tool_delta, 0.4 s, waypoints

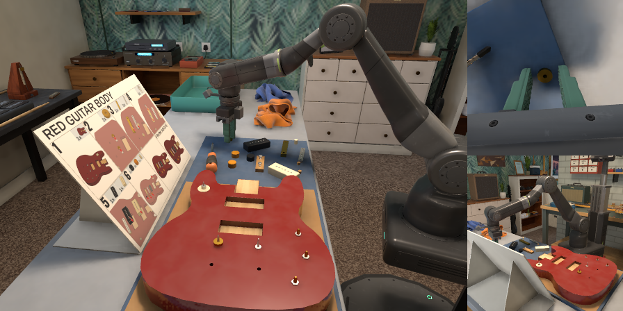R -14 446 985, 0 100 0, 42 0 91, 31. Camera 471, 0 47 88, 100 0 0

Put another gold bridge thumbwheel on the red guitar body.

R500500501500500500469
